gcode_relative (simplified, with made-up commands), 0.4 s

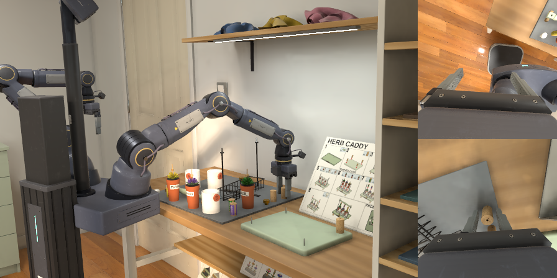R 576 -484 34, 0 0 -100, -39 -92 0, 40. L 222 269 288, 0 0 -100, 0 -100 0, 110. Base. Camera -984 -1361 564, 77 62 -17, 62 -78 -4

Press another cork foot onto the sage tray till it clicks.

T1 G91 G1 X0.6 Y-0.1 Z-0.2 A0.0 B0.0 C0.0 S0.0
